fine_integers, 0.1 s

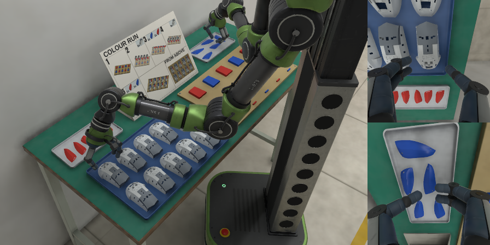R 232 -596 35, 3 -2 -100, -82 57 -4, 23, tips 0 -21 129, 12 19 130, -12 19 130. L 608 224 69, -3 2 -100, 68 73 0, 67, tips 0 42 145, 12 -41 147, -12 -41 147. Base. Camera 292 1016 1050, 4 -71 -70, -100 -6 0
23215,-59615,3499,-14417,27695,-514,2261,0,-2054,12927,1151,1918,13042,-1152,1917,13042,60845,22424,6881,-11383,-28927,-152,6666,0,4228,14507,1152,-4149,14651,-1151,-4148,14652,0,0,0

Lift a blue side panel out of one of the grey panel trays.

23197,-59570,936,-14411,27693,-514,2019,0,-1763,12827,1152,1678,12992,-1152,1677,12993,60942,22365,4536,-11388,-28931,-159,6720,0,4256,14508,1151,-4187,14653,-1151,-4186,14654,-15,-4,0
